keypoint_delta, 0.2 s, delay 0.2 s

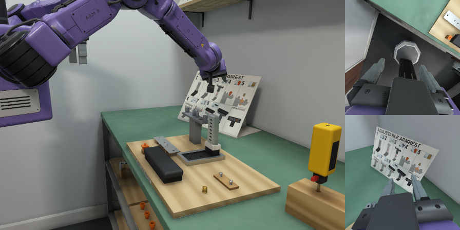R 182 116 1054, 31 46 83, 94 -25 -22, 47. L -373 41 1037, 0 100 0, 64 0 -77, 94. Base. Camera 380, 0 24 97, 100 0 0

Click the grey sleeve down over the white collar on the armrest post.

R442486567548515482531545434 L500500500 B500500500
